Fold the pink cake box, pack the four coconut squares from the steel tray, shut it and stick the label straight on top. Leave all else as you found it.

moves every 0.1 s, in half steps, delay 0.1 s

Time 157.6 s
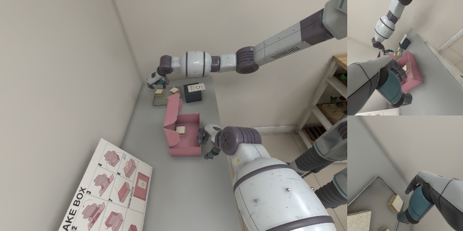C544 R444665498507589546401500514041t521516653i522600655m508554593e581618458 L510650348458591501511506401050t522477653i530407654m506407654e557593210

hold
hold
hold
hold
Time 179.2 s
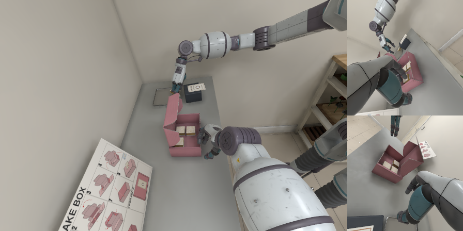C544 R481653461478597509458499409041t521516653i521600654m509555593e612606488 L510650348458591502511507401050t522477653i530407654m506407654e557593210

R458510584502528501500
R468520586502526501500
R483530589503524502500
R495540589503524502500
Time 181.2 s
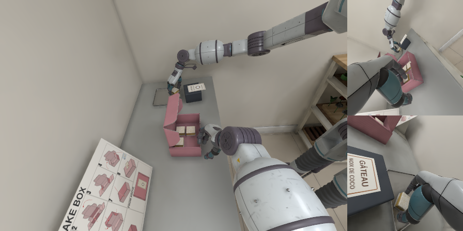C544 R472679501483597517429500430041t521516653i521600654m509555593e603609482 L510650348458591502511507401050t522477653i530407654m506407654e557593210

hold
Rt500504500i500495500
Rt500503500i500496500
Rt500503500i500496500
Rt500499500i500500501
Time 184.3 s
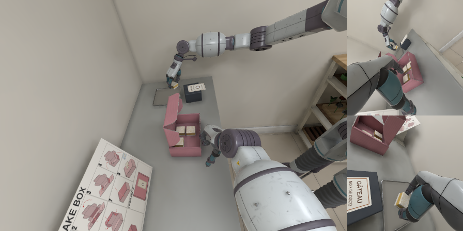C544 R473662496483597517431500428027t521525653i522590654m509554586e608605487 L509650347458591503511508401074t522505653i522375654m508445593e558593209

R521462404498476499500e515494510 L497504491507500497500t500495500i500511500
R520468399498474499500 L497502491t500495500i500505500
R524472399498472499500 L497502491504500498500i500504500
R533480400498472499500 L498502492507500497500t500496500
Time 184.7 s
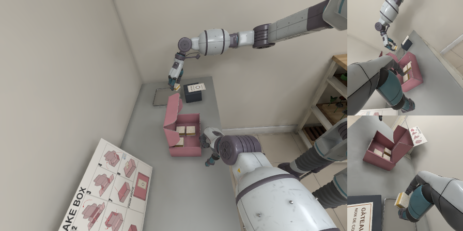C544 R479652473479597514446501416026t521526653i522590654m509554586e612603489 L509651345460591507511512401057t522494653i522388655m508445593e560592206

R543488404498470499500 L498502492507500497500t500490500i500509500m500500497
R555494407498468499500 L498500492506500499500t500498500i500502500m500501500
R564504412497468498500 L498502492506500499500t500497500i500503500m500500501
R567508415497468498500 L498502492506500499500t500497500i500504500
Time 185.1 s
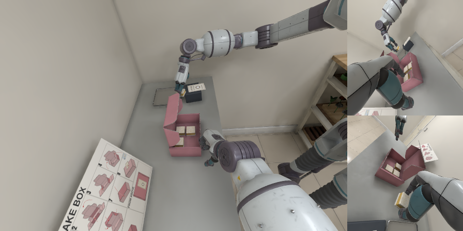C544 R489650453477597510466501406026t521526653i522590654m509554586e615605490 L509651343461592511511517402048t522488653i522393655m508446592e562591204

R564510412498470499500 L498504492506500499500i500508500
R556510410498472499500 L498502492507500497500t500496500i500510500
R540510405498478499500 L498504489507500497500t500496500i500504500
R522508400498486499500 L497502491506500499500t500496500i500504500
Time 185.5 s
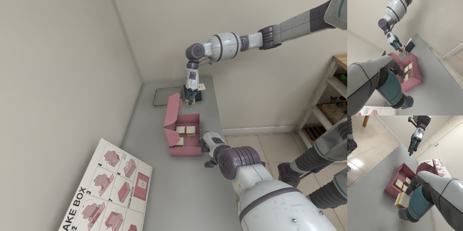C544 R500652436475597505484501401026t521526653i522590654m509554586e620607490 L509652342463592515511520403041t522485653i522401655m508445593e564590201

R504508393 L497504491504502498500t500496500
R492506390498498499500 L497502491504502498500i500505500m500500499
R485506390498498499500t501503500i500497500 L498502492507500497500t500490499i501512498m500500496
R485506390 L501504491507500497500t500499500i500501500m500501500
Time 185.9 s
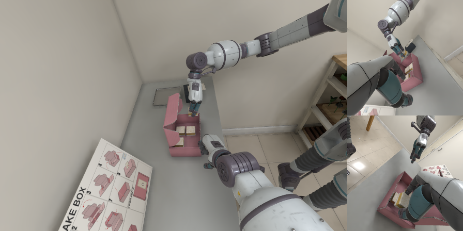C544 R502654410476597503491500400026t521526653i522590654m509554586e614613484 L508652340464591519511524404034t522480653i522406655m508445593e565588199

R486510396 L499504490506500499500t500497500i500501500m500500501
R485516405 L497502491506500499500i499500500
R485530424 L498502492507500497500t500492499i500509499m500500498
R484544444 L498502492507500497500t500499500i500501500m500500501
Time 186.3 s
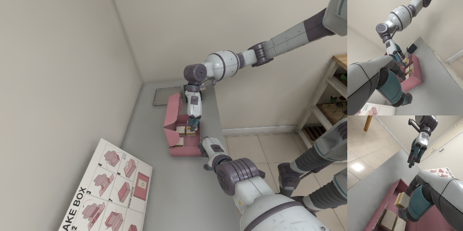C544 R499656391476597502491500400026t522526653i522590655m509554586e604621473 L508653338465591522511528405029t522476653i522409654m508446592e567587197

R484556466 L498504492506500499500t500495500i500503500m500499500
R486564481 L497502493506500499500t500502501i500496501m500500502
R489560491 L498502492504500498500i500497500
R494554498 L498502492504500498500
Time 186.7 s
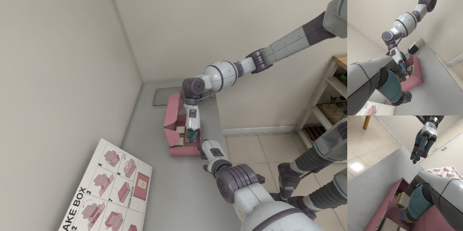C544 R495670382476597502491500400026t522526653i522590655m509554586e601626465 L507653336467590527512532406024t522473653i522411655m508446593e569585196

R498548499t500503500i500496499 L498502492507500497500
R501540498t500502500i500497500 L498502492507502497500
R500522500t500501500i500499500 L498504492506502499500
Rt500500499i500501500 L498504492506500499500
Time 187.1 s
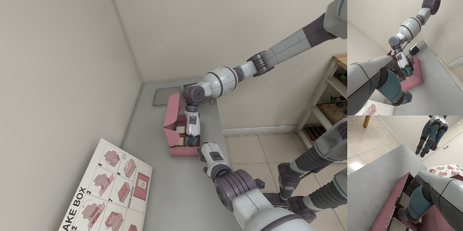C544 R494678381476597502491500400026t522526653i522590655m509554586e602629463 L507653335468590530512535407026t522474654i522409654m508446593e569582194

Rt500499500i500501500 L499502494
R500500500t500499500i500501500
Rt500499500i500501500
Rt500497500i499503500
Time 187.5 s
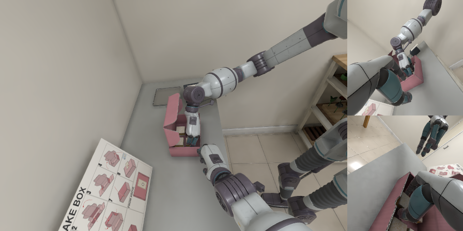C544 R494679382476597502491500400028t522524653i522591655m509554586e602629462 L507654334469589533512538408026t522474654i522409654m508446593e569581194

Rt500495500i499504500
Rt501498500i500501500
Rt500497500i500504500m500500503
Rt500498500m500500505
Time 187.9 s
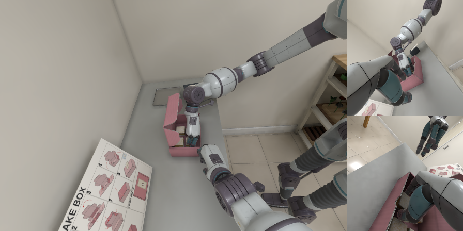C544 R494679382476597502491500400033t522521653i521594655m509554586e602630462 L507654334469589532512538408026t522474654i522409654m508446593e569581194

Rm500500505
Rm500500504
hold
R502492501m500500502
